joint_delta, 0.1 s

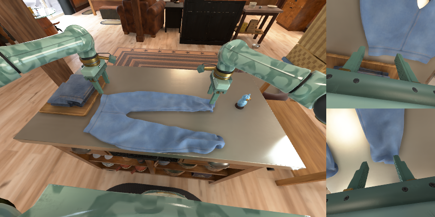R joints 84 31 -80 81 116 -112 -5, 545 -182 1001, 0 1 -100, 100 -1 0, 55. L joints 93 49 -90 79 122 -107 -27, 544 339 1024, 0 0 -100, -100 1 0, 66. Torso joints 369. Base. Head 6 52. Camera 130 7 1406, 62 6 -78, 10 -100 0

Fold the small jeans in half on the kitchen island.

R499445505415484506465497 L481448506428481517472492 B500500500
